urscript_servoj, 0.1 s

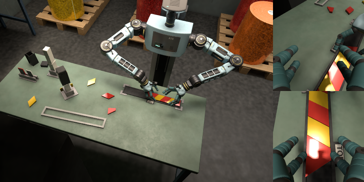R joints 76 40 -103 113 -98 40 -109, 381 16 34, 0 58 -82, 100 0 0, 79, tips 19 -48 132, 19 47 132, -19 33 132, -19 -33 132. L joints 60 77 -81 131 -110 26 -89, 443 127 123, 46 -65 -61, -82 -58 0, 82, tips 19 50 131, 19 -49 131, -19 -49 131, -19 49 131. Torso joints 641. Base. Camera 1304 90 1297, -58 -13 -80, -29 96 5
servoj([1.3195, 0.6894, -1.8015, 1.9697, -1.7144, 0.7018, -1.9062]) # right
rq_move(75) # right
set_thumb([0.019, -0.048, 0.132]) # right
set_index([0.019, 0.047, 0.132]) # right
set_middle([-0.019, 0.033, 0.132]) # right
set_ring([-0.019, -0.033, 0.132]) # right
servoj([1.0411, 1.3439, -1.4219, 2.2813, -1.9178, 0.4599, -1.5587]) # left
rq_move(67) # left
set_thumb([0.019, 0.050, 0.131]) # left
set_index([0.019, -0.049, 0.131]) # left
set_middle([-0.019, -0.049, 0.131]) # left
set_ring([-0.019, 0.049, 0.131]) # left
set_torso([0.641])
set_base([0.000, 0.000, 0.0000])

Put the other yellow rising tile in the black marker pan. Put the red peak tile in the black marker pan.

servoj([1.3163, 0.6872, -1.8025, 1.9647, -1.7125, 0.6997, -1.9096]) # right
rq_move(52) # right
set_thumb([0.019, -0.053, 0.131]) # right
set_index([0.019, 0.053, 0.131]) # right
set_middle([-0.019, 0.026, 0.132]) # right
set_ring([-0.019, -0.026, 0.132]) # right
servoj([1.0417, 1.3434, -1.4216, 2.2806, -1.9158, 0.4604, -1.5599]) # left
rq_move(85) # left
set_thumb([0.019, 0.046, 0.131]) # left
set_index([0.019, -0.044, 0.131]) # left
set_middle([-0.019, -0.044, 0.131]) # left
set_ring([-0.019, 0.044, 0.131]) # left
set_base([0.000, 0.000, 0.0002])
